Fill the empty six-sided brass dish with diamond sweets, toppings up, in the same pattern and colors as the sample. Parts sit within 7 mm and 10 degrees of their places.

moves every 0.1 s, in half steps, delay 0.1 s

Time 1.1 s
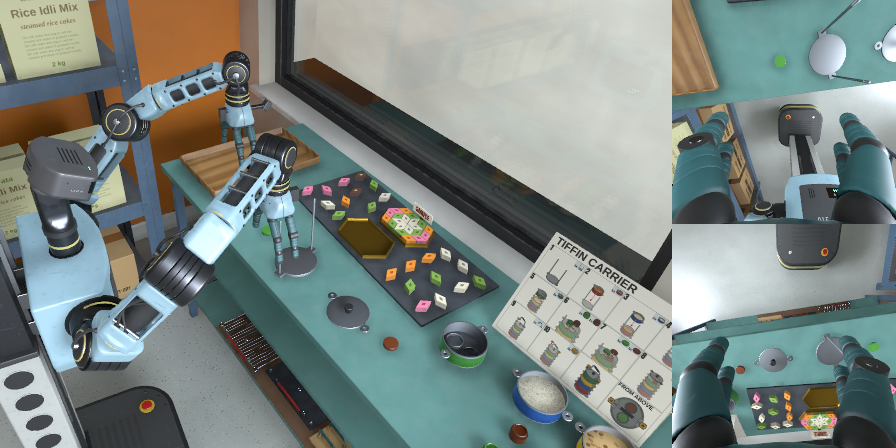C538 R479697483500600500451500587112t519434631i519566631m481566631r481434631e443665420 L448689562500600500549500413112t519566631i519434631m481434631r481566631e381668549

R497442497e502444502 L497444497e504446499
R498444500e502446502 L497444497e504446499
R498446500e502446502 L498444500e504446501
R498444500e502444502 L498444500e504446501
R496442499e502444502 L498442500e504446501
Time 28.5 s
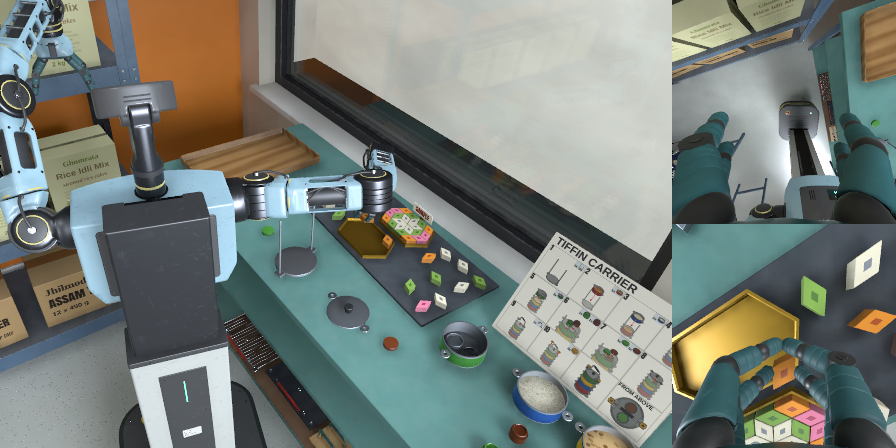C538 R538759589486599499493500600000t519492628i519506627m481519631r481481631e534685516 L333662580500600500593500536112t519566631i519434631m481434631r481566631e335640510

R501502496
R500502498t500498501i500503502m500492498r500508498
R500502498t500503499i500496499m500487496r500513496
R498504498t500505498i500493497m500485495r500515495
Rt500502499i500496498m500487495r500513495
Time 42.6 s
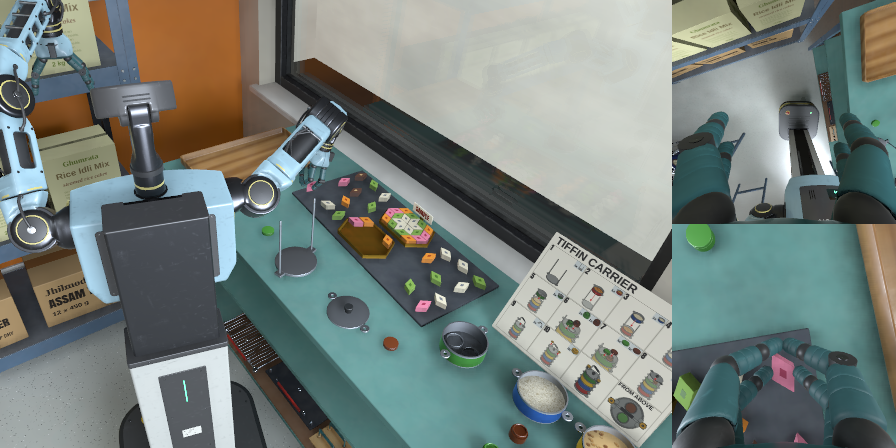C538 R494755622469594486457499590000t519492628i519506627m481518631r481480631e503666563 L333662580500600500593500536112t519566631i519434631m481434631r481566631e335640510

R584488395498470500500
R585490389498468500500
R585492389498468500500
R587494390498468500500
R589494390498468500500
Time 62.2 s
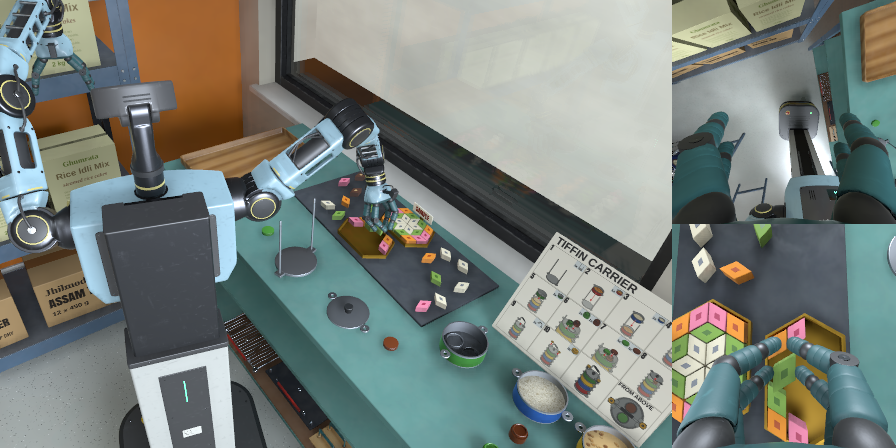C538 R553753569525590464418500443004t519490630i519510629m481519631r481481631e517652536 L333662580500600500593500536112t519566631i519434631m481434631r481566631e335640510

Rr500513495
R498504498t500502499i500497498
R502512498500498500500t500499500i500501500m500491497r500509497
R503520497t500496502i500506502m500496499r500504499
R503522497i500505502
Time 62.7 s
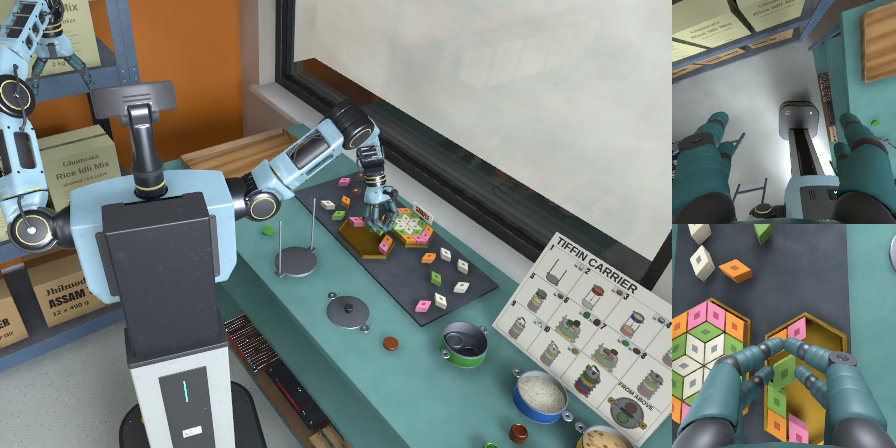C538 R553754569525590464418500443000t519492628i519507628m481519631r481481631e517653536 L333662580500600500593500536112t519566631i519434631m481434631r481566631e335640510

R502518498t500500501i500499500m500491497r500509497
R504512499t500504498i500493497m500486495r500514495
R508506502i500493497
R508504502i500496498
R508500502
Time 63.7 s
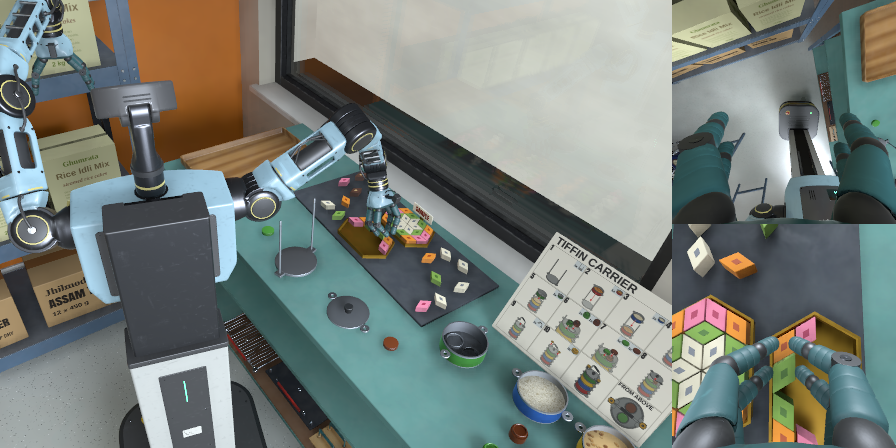C538 R556758569525590464418500443012t519486631i519514630m481520631r481480631e519656538 L333662580500600500593500536112t519566631i519434631m481434631r481566631e335640510

Rm500504500r500496500
Ri500504500
Rm500501500
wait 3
R501486496500490500500
R508478493500482500500
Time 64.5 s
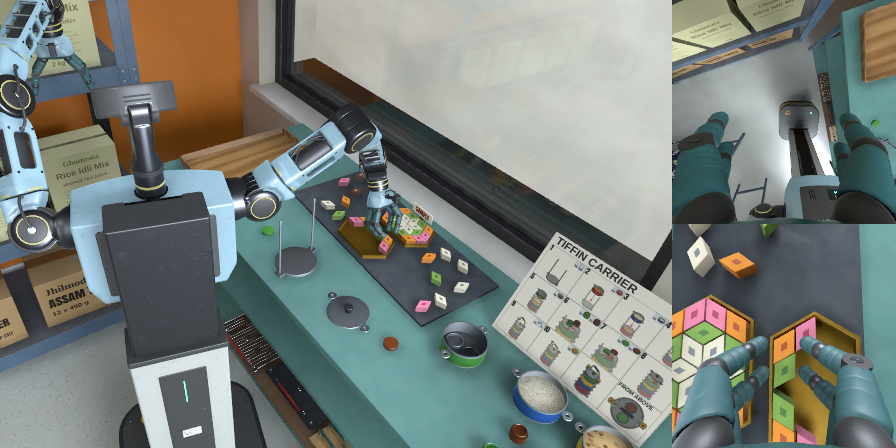C538 R556758569525590464418500443032t519476631i519524631m481524631r481476631e519656538 L333662580500600500593500536112t519566631i519434631m481434631r481566631e335640510

R525474477502474500500
R544482458502472500500
R566486441503468503500
R579490427503466503500
R589490421503462503500
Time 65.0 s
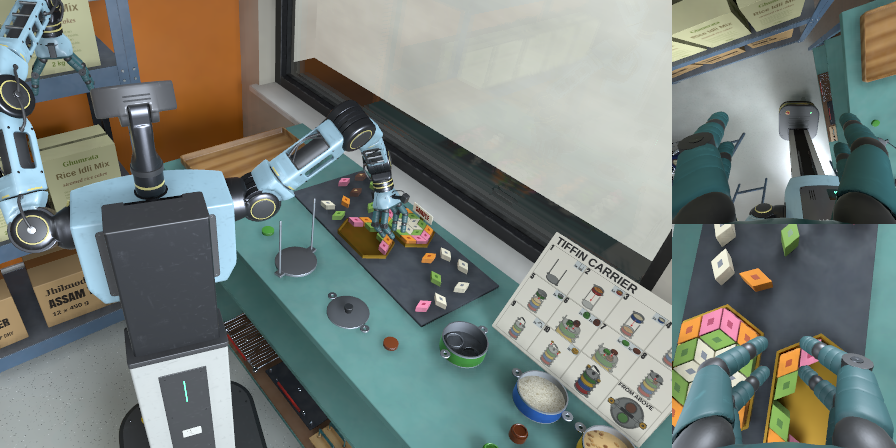C538 R562755565530590470429500430032t519476631i519524631m481524631r481476631e518652533 L333662580500600500593500536112t519566631i519434631m481434631r481566631e335640510

R591490417503462503500
R591492417502460502500
R591494417502460502500
R592496415502460502500
R594498416502460502500
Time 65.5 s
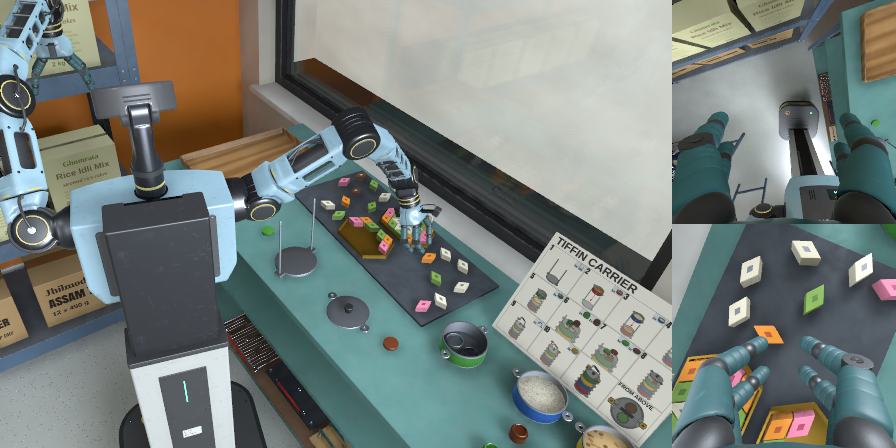C538 R580753549534592480450500413032t519476631i519524631m481524631r481476631e521651521 L333662580500600500593500536112t519566631i519434631m481434631r481566631e335640510

R594500416502460502500
R593502418502460502500
R593502418501460504500
R591502419501462504500
R579504429502468502500
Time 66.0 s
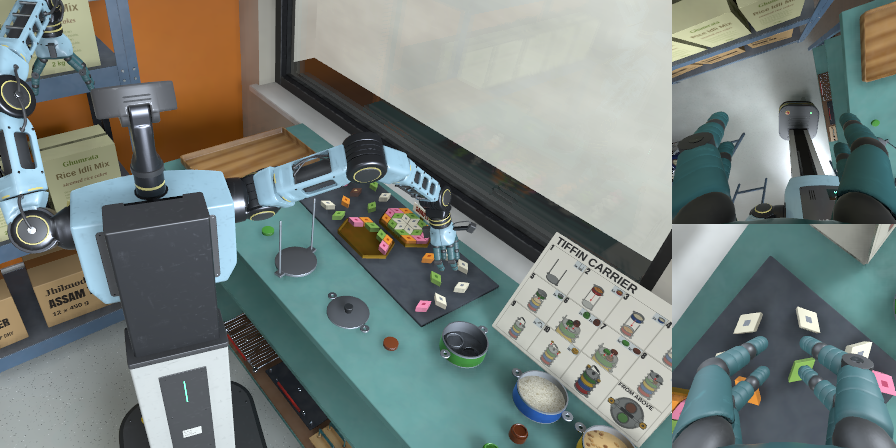C538 R600754533535593491476500403032t519476631i519524631m481524631r481476631e526659506 L333662580500600500593500536112t519566631i519434631m481434631r481566631e335640510

R561504444502474500500
R536502465500484500500
hold
hold
hold
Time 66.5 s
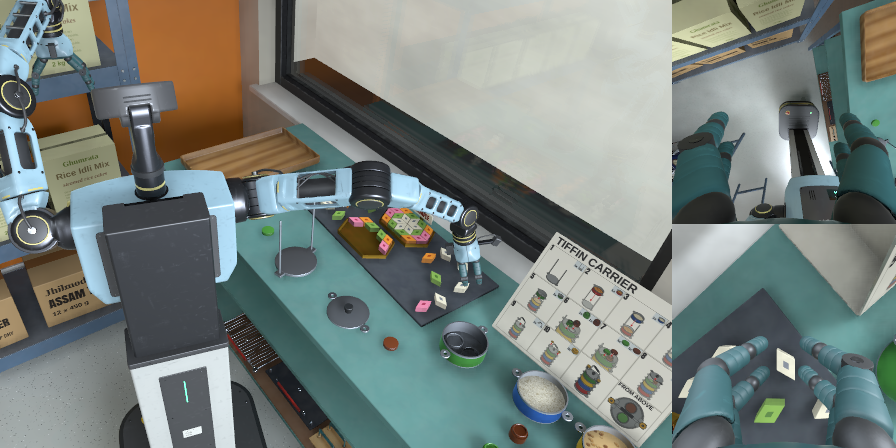C538 R612755523534594498493500400032t519476631i519524631m481524631r481476631e529669498 L333662580500600500593500536112t519566631i519434631m481434631r481566631e335640511

hold
hold
R500514498
R498528498
R498536498
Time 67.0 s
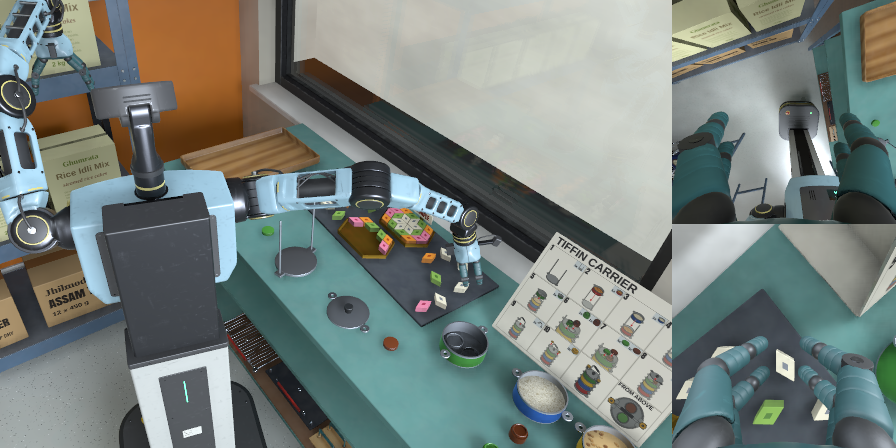C538 R612756522534594498493500400032t519476631i519524631m481524631r481476631e529669498 L333662580500600500593500536112t519566631i519434631m481434631r481566631e335640510

R498534498
R498524498
R498516498t500507499i500494500m500494500r500505500
R498508500t500505499i500496500m500496500r500504500
R498506498t500505499i500493499m500493499r500506499
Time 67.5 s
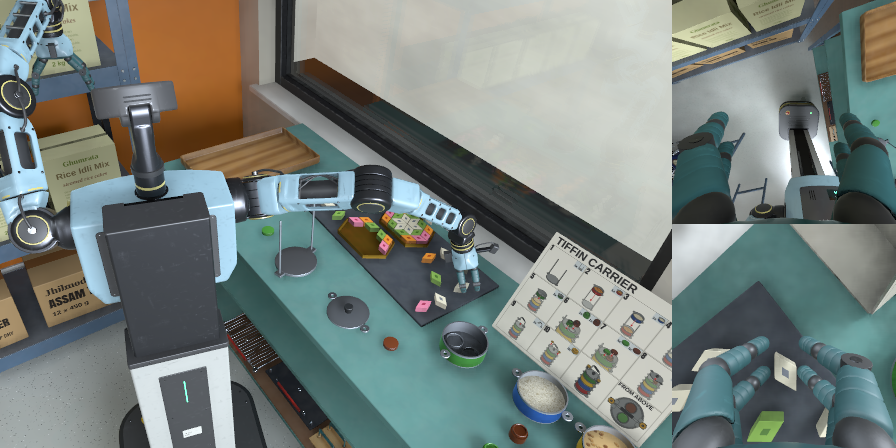C538 R612762522534594498493500400027t519479631i519522631m481522631r481478631e531672499 L333662580500600500593500536112t519566631i519434631m481434631r481566631e335640510

Rt500504500i500496500m500496500r500503500
Ri500495500m500500501r500499500
Rt500504500m500501500
Rt500499500i500499500m500498499r500501500
Rt500502499i500496498m500493497r500506498
R498496498t500505498i500491496m500488496r500511497
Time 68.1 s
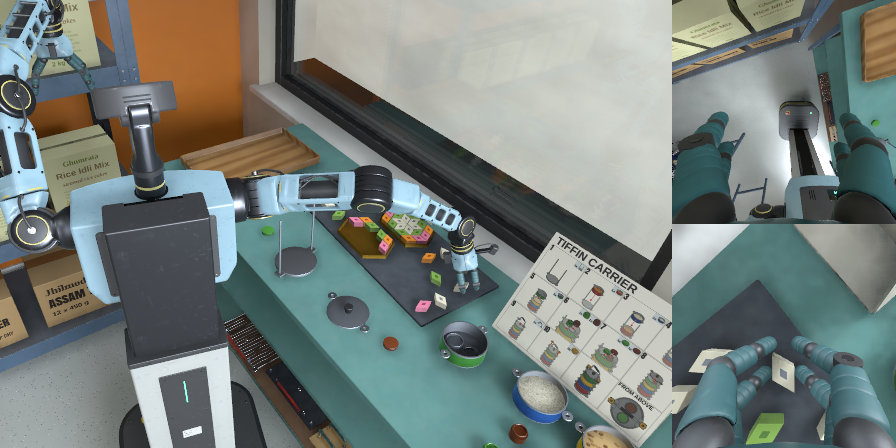C538 R612762522534594498493500400015t519485631i519516631m481520631r481478631e531673499 L333662580500600500593500536112t519566631i519434631m481434631r481566631e335640510

R498488498t500507498i500489496m500486496r500514496
R498480500t500505498i500492497m500487496r500513496
R498466502500490500500
R490458506500482500500
R473462523502482500500e486472479
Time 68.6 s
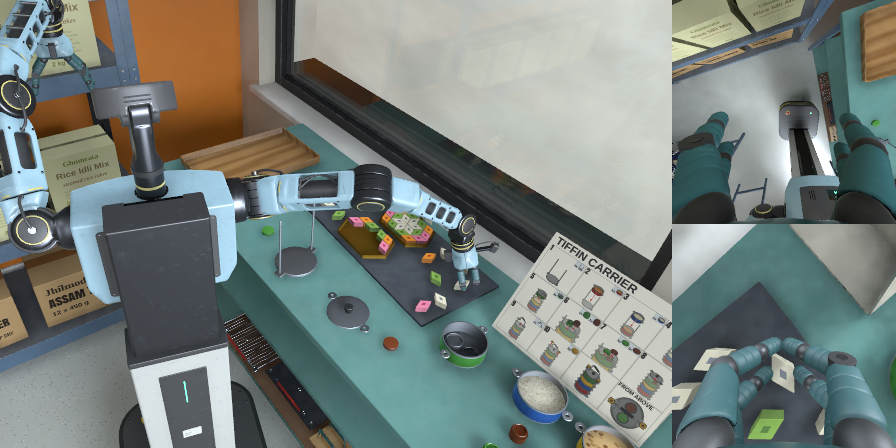C538 R612760523534594498494500400000t519491628i519506627m481518631r481480630e530671499 L333662580500600500593500536112t519566631i519434631m481434631r481566631e335640510

R448472540e482458490
R426482560500494500500e478446508
R408486574500496500500
R398488582
R393490587
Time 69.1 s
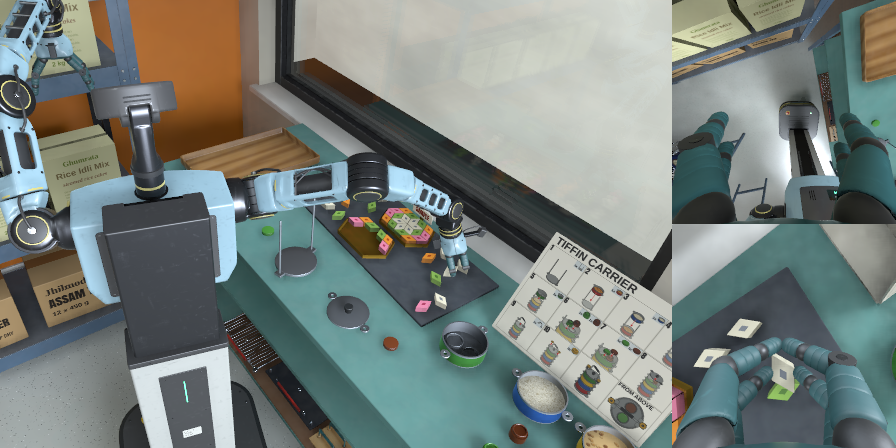C538 R602754531535594501503500400000t519491628i519505627m481518631r481480630e526662498 L333662579500600500593500536112t519566631i519434631m481434631r481566631e335640510

R391492587502498502500
R392494585502496502500
R392496585
R392498585500496502500e476466552
R392500585e480472553
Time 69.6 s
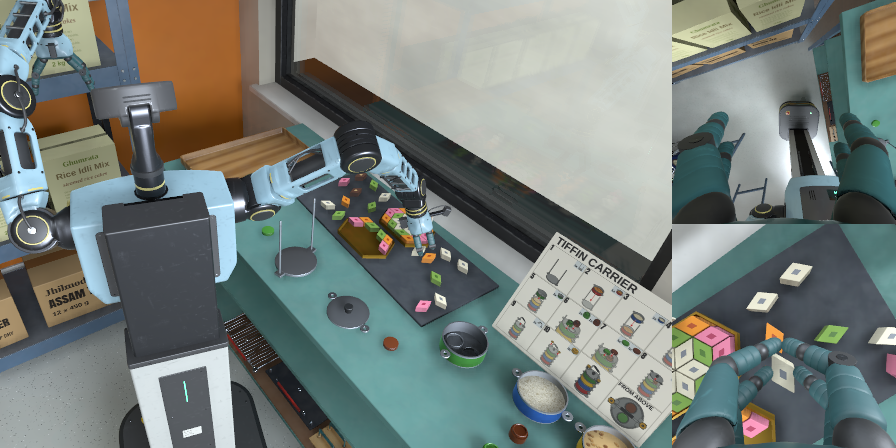C538 R580753549535594502505500400000t519491628i519505627m481518631r481480630e520650508 L333662580500600500593500536112t519566631i519434631m481434631r481566631e335640510

R392502585500496502500
R394502585
R396504584
R409504572502498500500
R429502556
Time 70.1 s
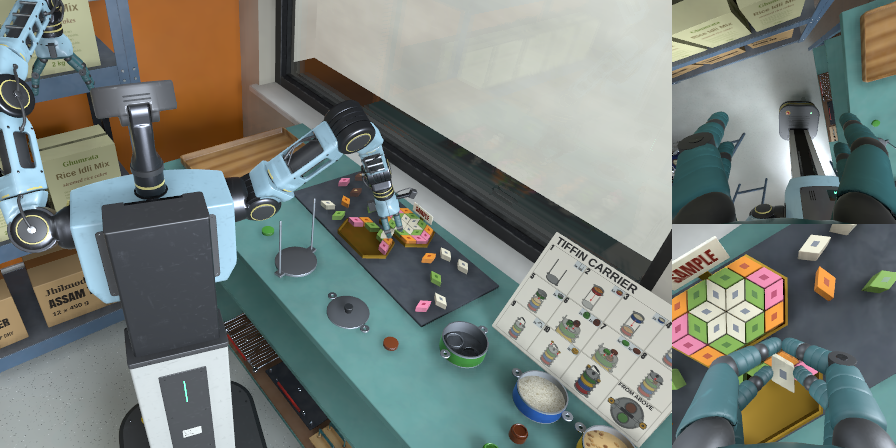C538 R559753567535594502507499400000t519491628i519505627m481518631r481480630e516645520 L333662580500600500593500536112t519566631i519434631m481434631r481566631e334640510

R456500533
R477500513
R491500502
hold
hold
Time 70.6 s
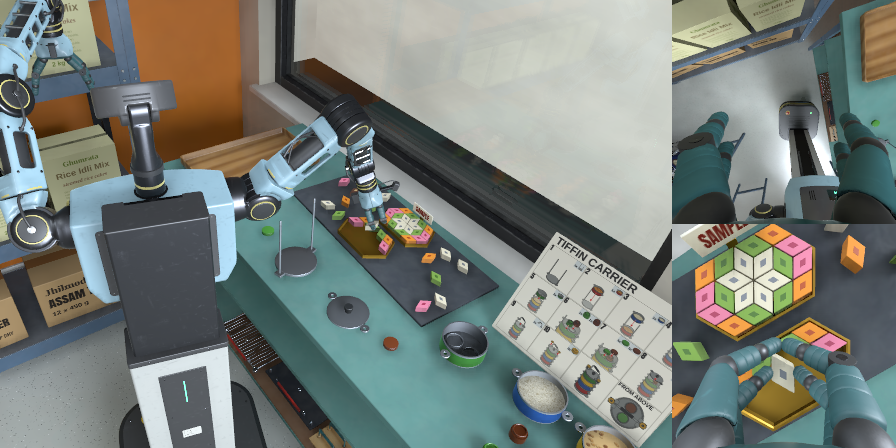C538 R549754575535594502507500400000t519491628i519505627m481518631r481480630e515644525 L333662580500600500593500536112t519566631i519434631m481434631r481566631e334640510

hold
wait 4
R501508496500498500500
R501516496
R501522494
R501520496
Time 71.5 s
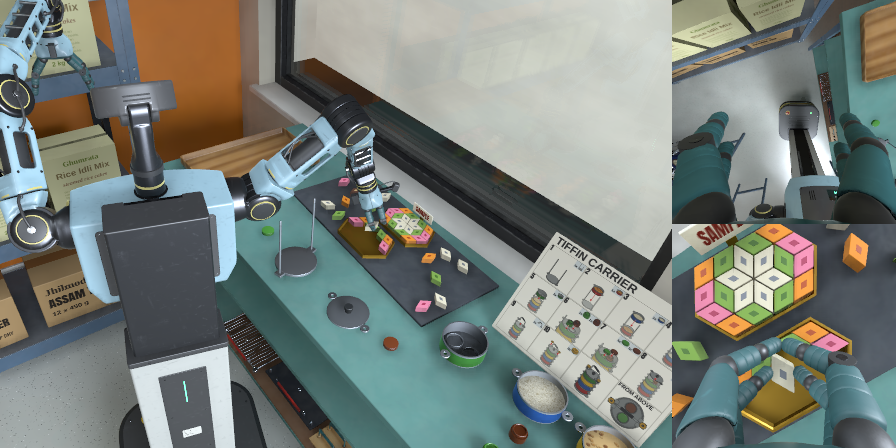C538 R549755575534594503508500400000t519491628i519505627m481518631r481480630e515645525 L333662580500600500593500536112t519566631i519434631m481434631r481566631e334640510

R502516498
R504510501
R508504502
R510500502
hold
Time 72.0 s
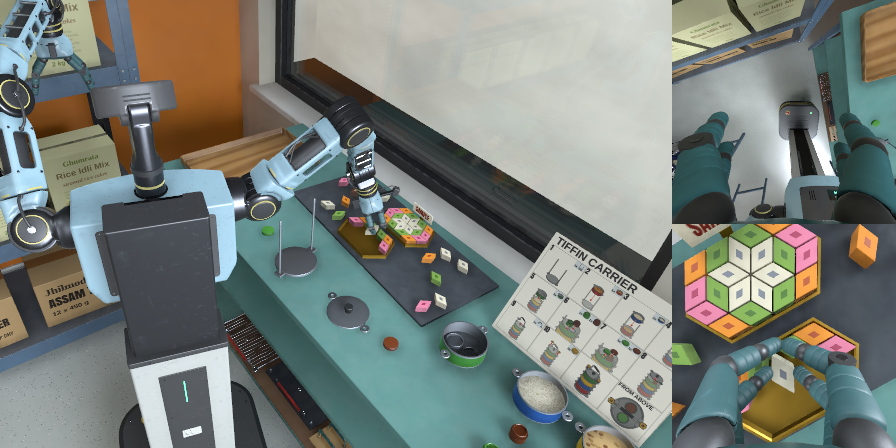C538 R550758575534594503508500400000t519491628i519505627m481518631r481480630e516647527 L333662580500600500593500536112t519566631i519434631m481434631r481566631e334640510

R504500501i500499500
Rt500497501i500504501m500492497r500508497
Rt500490502i500512503m500500499r500501499
Rt500486503i500518504m500506500r500496500
Rm500506500
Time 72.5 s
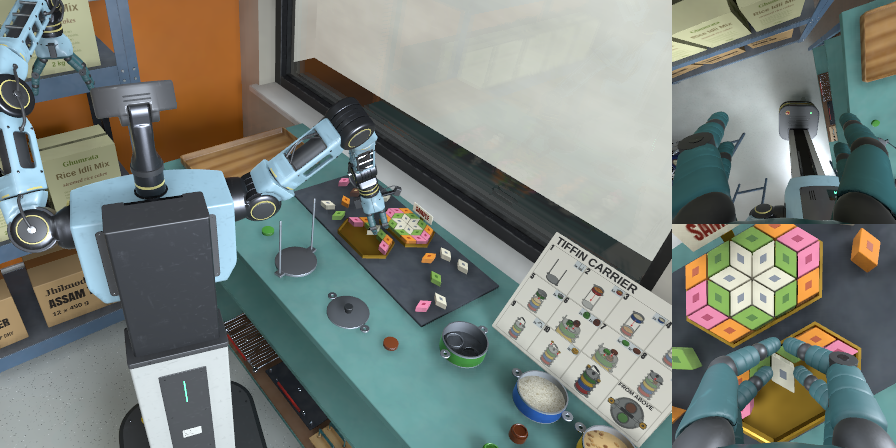C538 R551758576534594503508500400005t519487629i519509628m481518631r481480630e517648528 L333662580500600500593500536112t519566631i519434631m481434631r481566631e334640510

Rm500506501r500496501
Rm500503501r500498501
Rm500501500
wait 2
R501486494500510500500
R508476491500518500500
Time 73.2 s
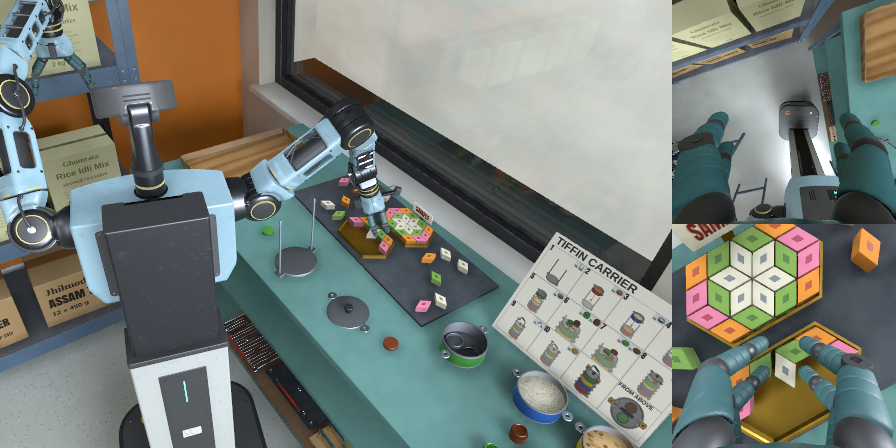C538 R551758576534594503508500400031t519476631i519523631m481524631r481476631e517648528 L333662580500600500593500536112t519566631i519434631m481434631r481566631e334640510

R527474481500524500500
R551480470500526498500
R576488459501528496500
R593490450501530496500
R602490446499530496500
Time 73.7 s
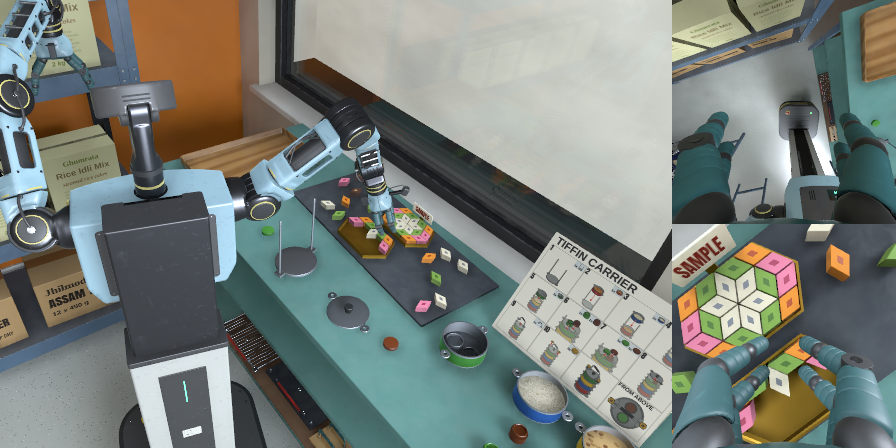C538 R558755572535594498493500400031t519476631i519524631m481524631r481475631e517647525 L333662580500600500593500536112t519566631i519434631m481434631r481566631e334640510

R604490443499532494500
R606490443499532494500
R606492443497532493500
R606494443497532493500
R606496443497532493500
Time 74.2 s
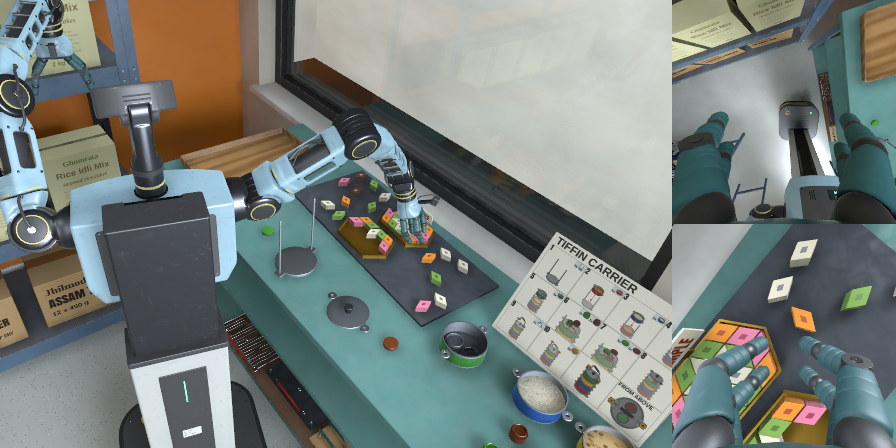C538 R580753561536593489471500404031t519476631i519524631m481524631r481475631e521652523 L333662580500600500593500536112t519566631i519434631m481434631r481566631e334640510

R608498444497532493500
R606500443497532493500
R606502445497532493500
R604504447497532493500
R590504454497528493500
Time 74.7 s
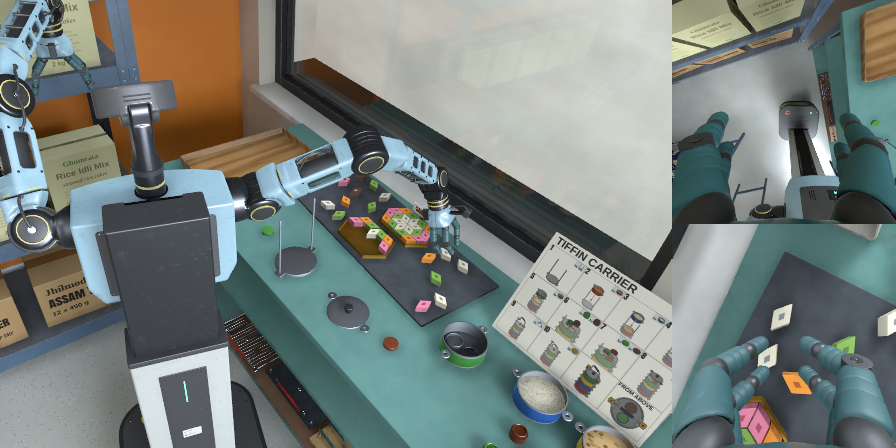C538 R602753549535591479450500413031t519476631i519524631m481524631r481475631e528663524 L333662580500600500593500536112t519566631i519434631m481434631r481566631e334640510

R572502462497522493500
R544500477
hold
hold
hold
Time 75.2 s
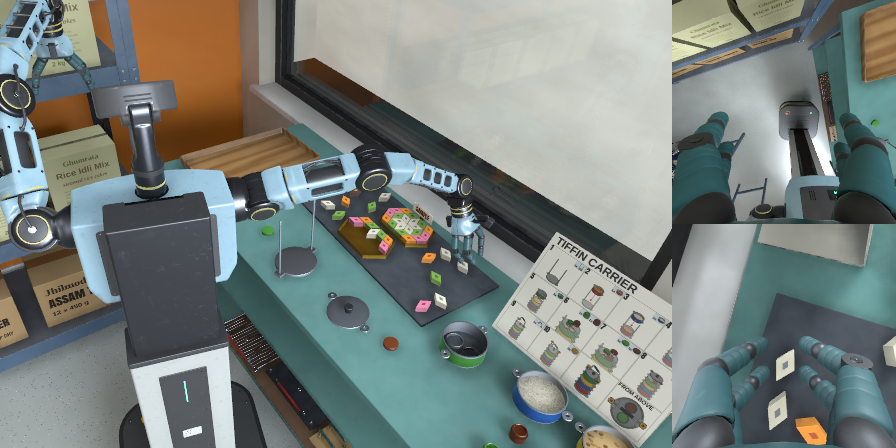C538 R615754543534590473438500421031t519476631i519524631m481524631r481475631e531677528 L333662580500600500593500536112t519566631i519434631m481434631r481566631e334640510

hold
hold
R498514498500502500500
R499530496
R499538496
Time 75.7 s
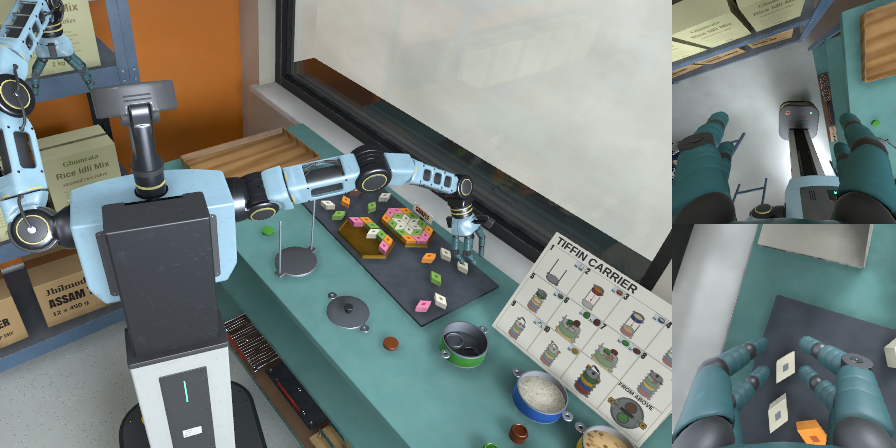C538 R616755542534590473438500422031t519476631i519524631m481524631r481475631e531677528 L333662580500600500593500536112t519566631i519434631m481434631r481566631e334640510

R498534498
R498524500
R498514498t500506500i500494500m500495500r500507500
R497510497t500502500i500498500m500498500r500503500
R498506498t500505499i500493499m500493499r500508498
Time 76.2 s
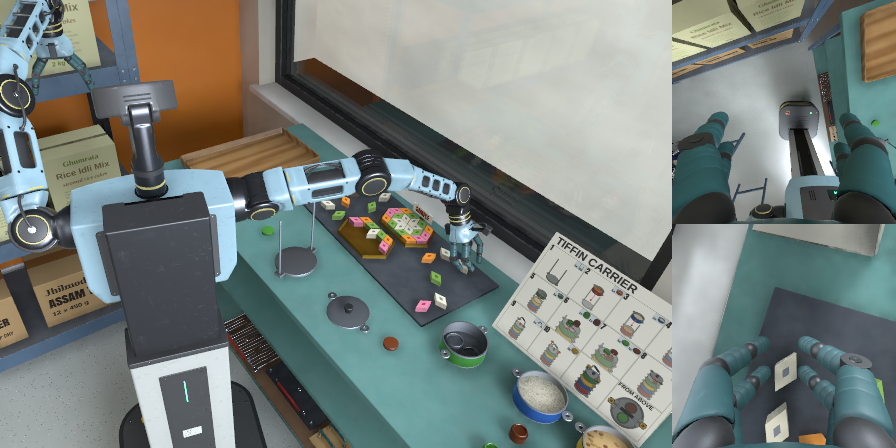C538 R616761542534590473437500422026t519479631i519521631m481522631r481478631e532681529 L333662580500600500593500536112t519566631i519434631m481434631r481566631e334640510

Rt500505500i500495500m500496500r500506500
R498500498m500496500
Rt500504500i500496500m500501500r500499500
Rt500501500i500499500m500498500r500503499
Rt500503499i500495498m500493498r500508497
R498498498t500506497i500491496m500487496r500514495
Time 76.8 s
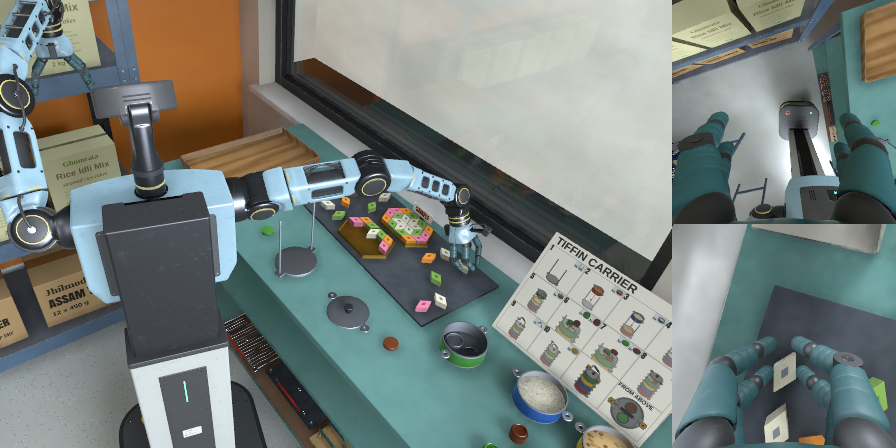C538 R615762542534590473438500422014t519485631i519515631m481521631r481481631e532682530 L333662580500600500593500536112t519566631i519434631m481434631r481566631e334640510

R498490498t500507497i500489496m500486495r500515495
R498478498t500504498i500492497r500514495
R497464497500510500500i500496498
R488456499500518500500i500499499
R465462509500520500500
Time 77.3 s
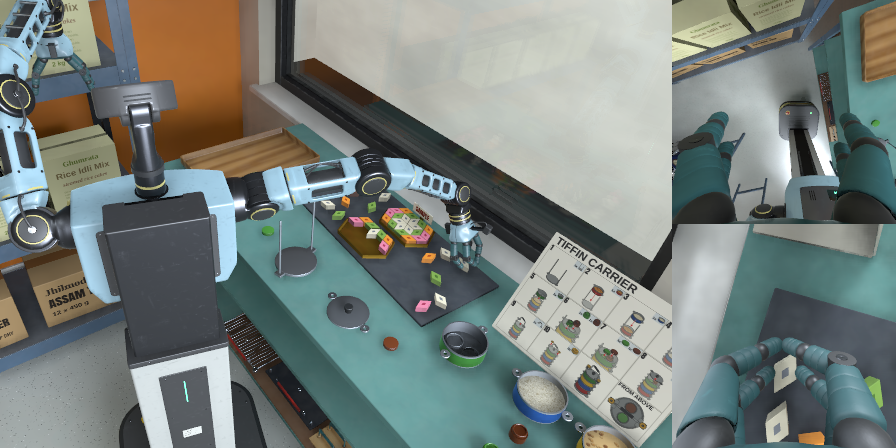C538 R616760542534590472437500422000t519491628i519505627m481520631r481483631e532680529 L333662580500600500593500536112t519566631i519434631m481434631r481566631e334640510

R438472521500516500500
R408482535502512500500i500499500e484426488
R390486546502510500500
R378486552502508502500
R374488553500508502500
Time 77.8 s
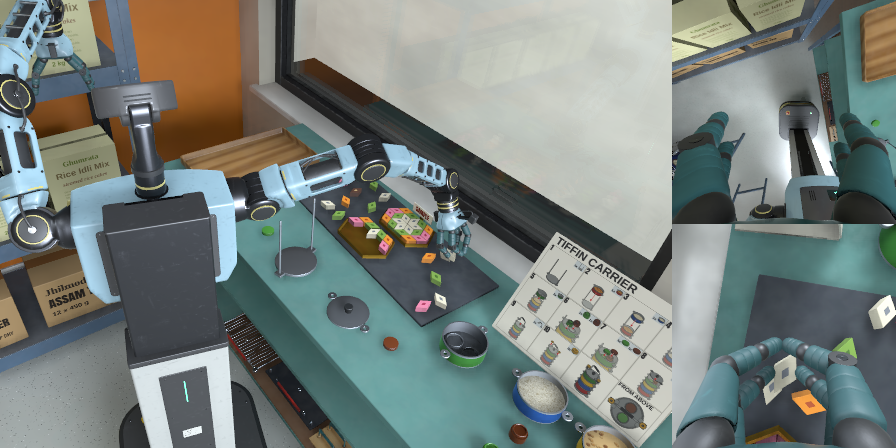C538 R603754547531590469428501430000t519491628i519506627m481520631r481483631e529668528 L333662580500600500593500536112t519566631i519434631m481434631r481566631e334640510

R372490552500510502500
R372494552500512502500
R372496552500512502500
R372496552502510502500
R372498552502510502500
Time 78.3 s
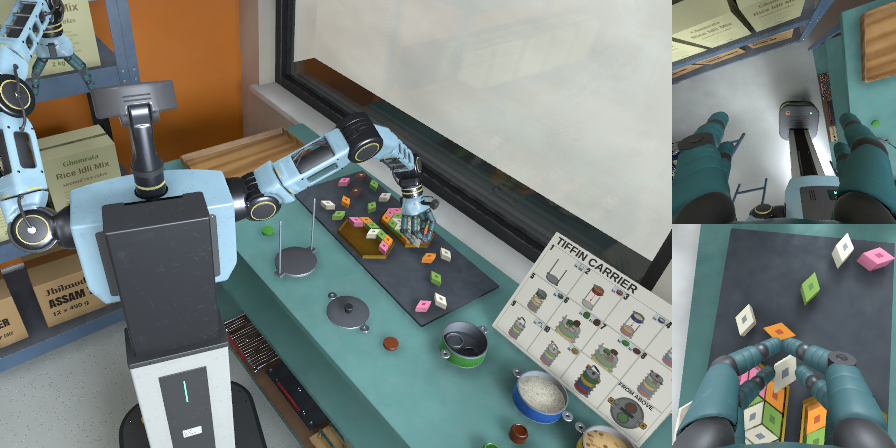C538 R578752559530590467424501435000t519491628i519506627m481520631r481483631e522656530 L333662580500600500593500536112t519566631i519434631m481434631r481566631e335640510

R374500553502510502500
R374502553500512502500
R376504551500512502500
R393504542e495506522
R415502533501508504500e499508516
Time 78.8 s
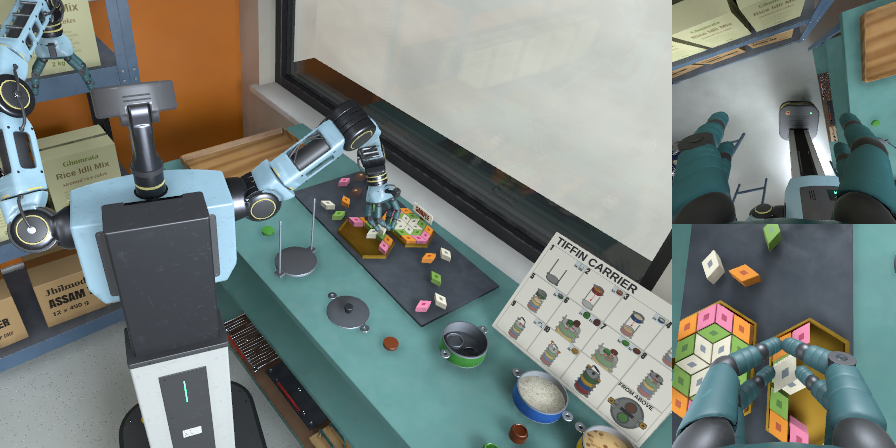C538 R552752570527590465420501440000t519491628i519506627m481520631r481483631e518652535 L333662580500600500593500536112t519566631i519434631m481434631r481566631e335640510

R447502519e502508509
hold
R490500500
R497498497500500500500
hold
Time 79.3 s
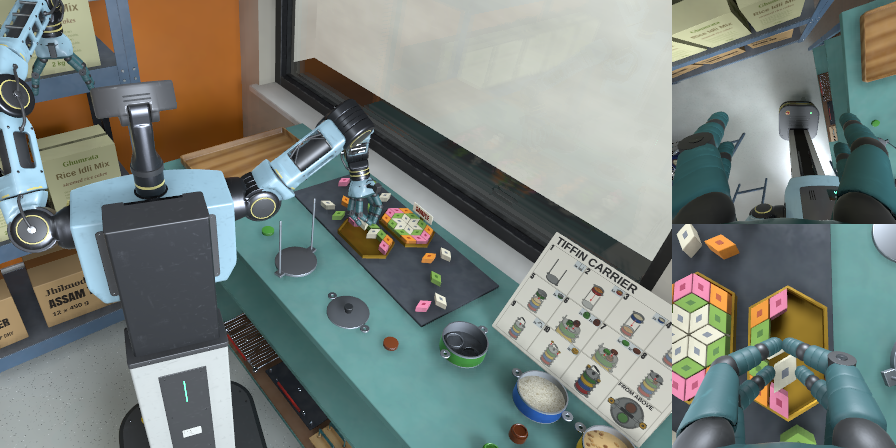C538 R541753574525590464418500443000t519491628i519506627m481520631r481483631e517653537 L333662580500600500593500536112t519566631i519434631m481434631r481566631e335640510

hold
hold
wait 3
R500508498500502500500
R502518498
R502524498
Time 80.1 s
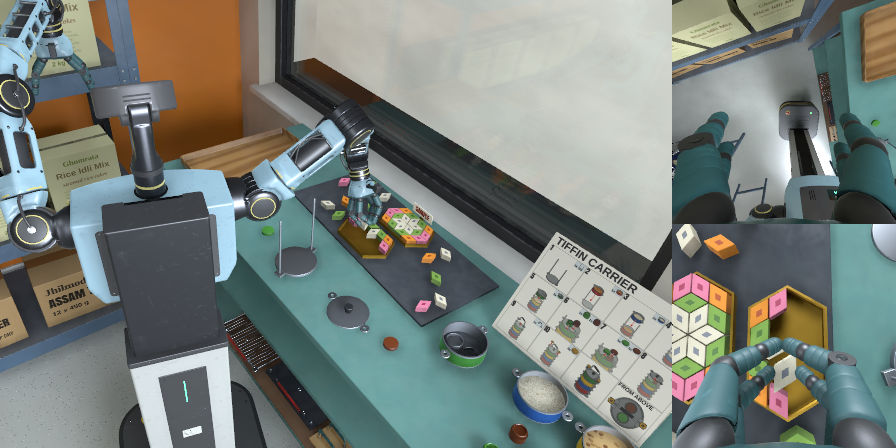C538 R541754574525590464418500443000t519491628i519506627m481520631r481483631e517653537 L333662580500600500593500536112t519566631i519434631m481434631r481566631e334640510

R502522500
R502516500
R503508503
R505504503
R507500504
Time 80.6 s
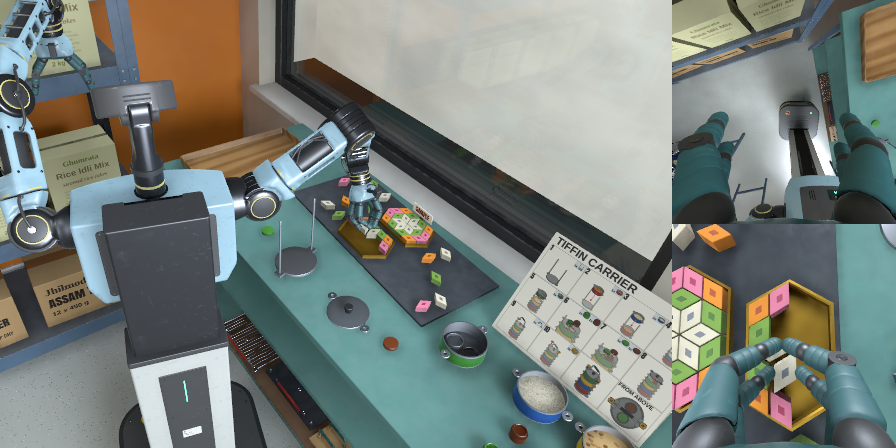C538 R542758575525590464417500444000t519491628i519506627m481520631r481483631e519656539 L333662580500600500593500536112t519566631i519434631m481434631r481566631e334640510

R505500503
hold
Rt500497501i500504501m500491497r500509497
Rt500490502i500512503m500498499r500500499
Rt500486503i500517504m500503500r500494500
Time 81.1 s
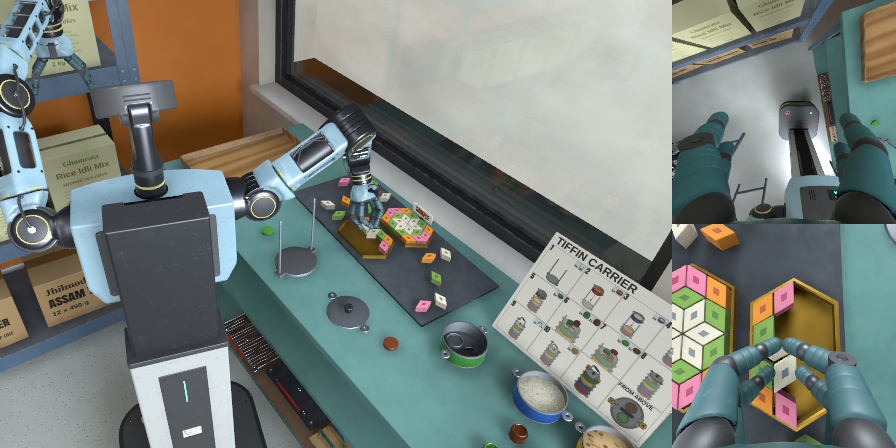C538 R543758576525590464417500444001t519489629i519507627m481520631r481482631e519657539 L333662580500600500593500536112t519566631i519434631m481434631r481566631e334640510

Rt500488502i500515503m500504500r500494500
Rm500504500r500494500
Rr500497500
Rm500501500r500499500
hold
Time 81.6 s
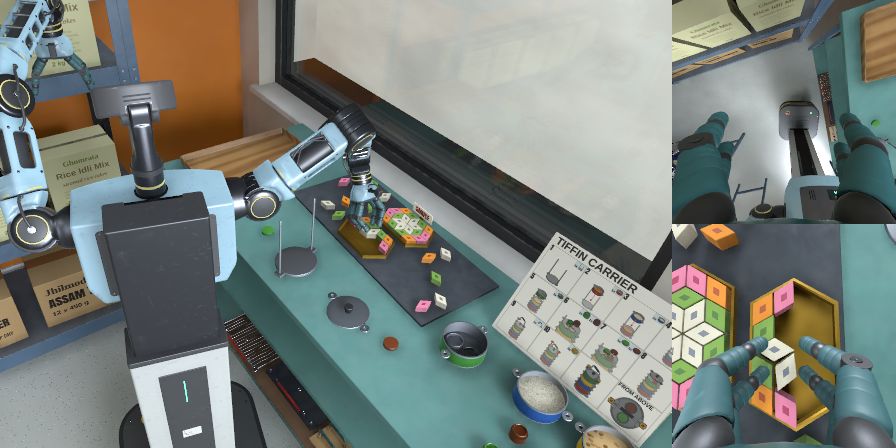C538 R543758576525590464417500444032t519476631i519524631m481524631r481475631e519657539 L333662580500600500593500536112t519566631i519434631m481434631r481566631e334640510

hold
R503488497500492500500
R511478496500482500500
R533474489502478500500
R556480477504480501500
R585486467503484503500
R603488461503484503500
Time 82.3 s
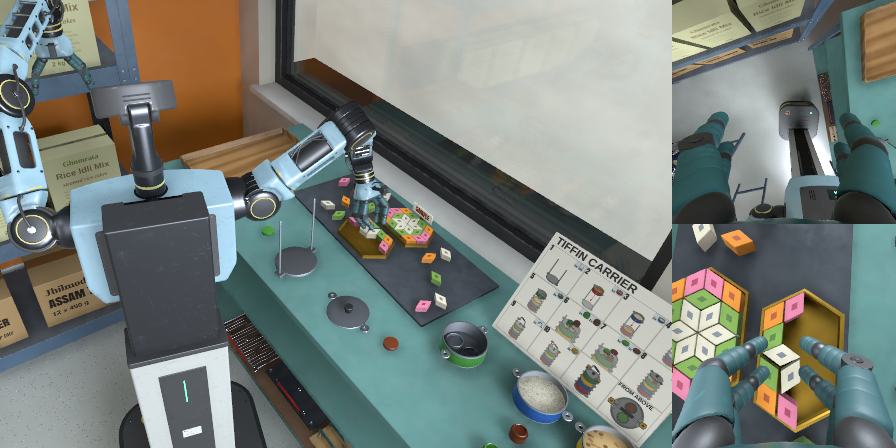C538 R547755575528590467423500436032t519476631i519524631m481524631r481475631e518654536 L333662580500600500593500536112t519566631i519434631m481434631r481566631e334640510

R614490457503484503500
R618492456503482503500
R618494456503482503500
R618494456503482503500
R618498454505482503500
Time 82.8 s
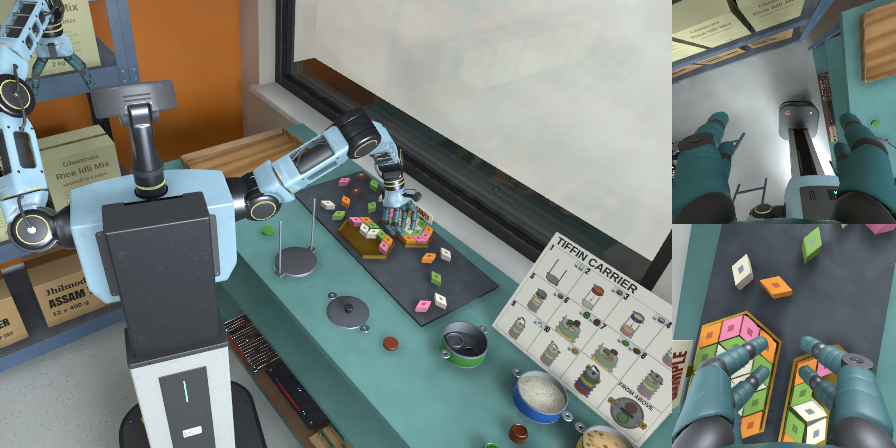C538 R570753567528592473431499427032t519476631i519524631m481524631r481475631e522656530 L333662580500600500593500536112t519566631i519434631m481434631r481566631e334640510

R620500454505482503500
R620502456506480501500
R616504457504482501500
R600504462502484500500
R578504470502488500500
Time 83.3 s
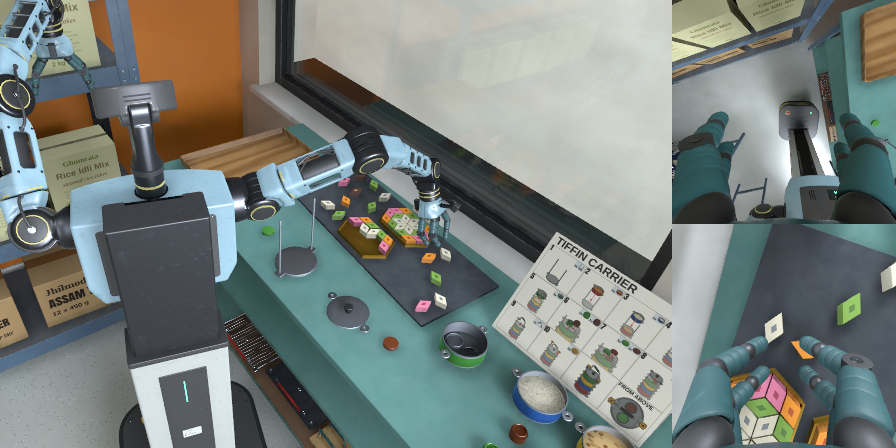C538 R594754558528594479441500419032t519476631i519524631m481524631r481475631e528665526 L333662580500600500593500536112t519566631i519434631m481434631r481566631e334640510

R547502481
R523500491
R507498497500498498500
R500498498
hold
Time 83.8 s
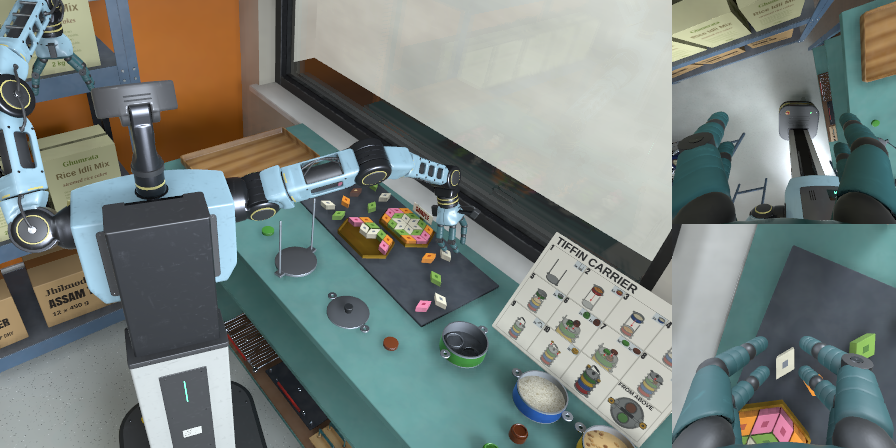C538 R605755555528594482445500416032t519476631i519524631m481524631r481475631e530672526 L333662580500600500593500536112t519566631i519434631m481434631r481566631e334640510

hold
R501514496
R501528494
R499536496500502500500
R499534496
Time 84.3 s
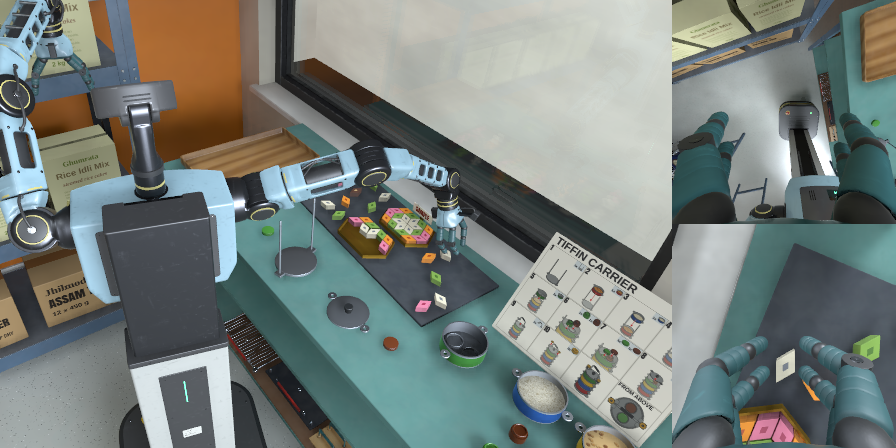C538 R605757555529594482446500416032t519476631i519524631m481524631r481475631e530673527 L333662580500600500593500536112t519566631i519434631m481434631r481566631e334640510

R498524498
R498516498t500506500i500494500m500494500r500506500
R498510498t500503500i500498500m500498500r500502500
R498506498t500505498i500493498m500493498r500507498
Rt500505500i500495500m500495500r500505500
